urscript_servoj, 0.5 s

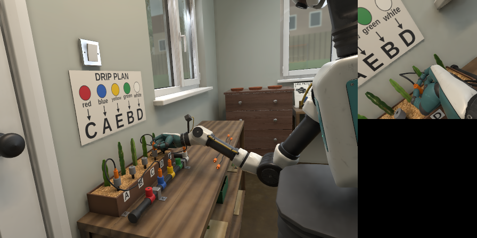R joints 37 10 93 41 -42 49, 717 -189 128, 52 81 -27, 86 -51 10, 2, tips 19 34 106, 18 57 108, 7 46 62, -11 44 55, -23 42 50. Torso joints 188. Base. Camera 165 540 409, 48 -86 -18, -88 -47 -8
servoj([0.6445, 0.1814, 1.6176, 0.7123, -0.7297, 0.8622])
rq_move(249)
set_thumb([0.019, 0.034, 0.106])
set_index([0.018, 0.057, 0.108])
set_middle([0.007, 0.046, 0.062])
set_ring([-0.011, 0.044, 0.055])
set_little([-0.023, 0.042, 0.050])
set_torso([0.188])
set_base([0.000, 0.000, 0.0000])

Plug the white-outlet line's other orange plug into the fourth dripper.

servoj([0.6402, 0.1807, 1.6070, 0.7222, -0.7168, 0.8461])
rq_move(255)
set_thumb([0.020, 0.059, 0.090])
set_index([0.025, 0.033, 0.088])
set_little([-0.022, 0.042, 0.051])
